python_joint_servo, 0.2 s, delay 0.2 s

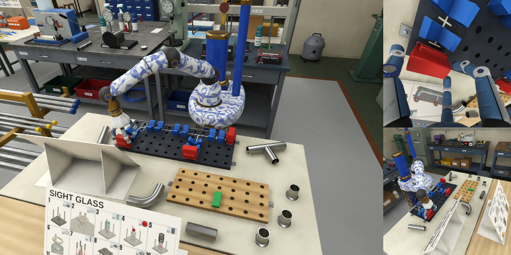R joints 27 52 -23 68 27 74 -143, 503 -317 71, -2 22 -98, 1 98 22, 76, tips 0 -93 142, 19 11 147, -20 12 146. Torso joints 537. Base. Camera 1297 224 818, -77 -21 -60, -25 97 -1
arm.servo_j([0.477, 0.904, -0.397, 1.195, 0.474, 1.298, -2.496])
arm.gripper.move(0.076)
arm.move_thumb(0.000, -0.093, 0.142)
arm.move_index(0.019, 0.011, 0.147)
arm.move_middle(-0.020, 0.012, 0.146)
torso.move(0.537)
base.move(0.000, 0.000, 0.000)

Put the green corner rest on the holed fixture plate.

arm.servo_j([0.477, 0.899, -0.398, 1.193, 0.473, 1.303, -2.494])
arm.gripper.move(0.067)
arm.move_thumb(0.000, -0.083, 0.146)
arm.move_index(0.018, 0.010, 0.147)
arm.move_middle(-0.019, 0.011, 0.146)
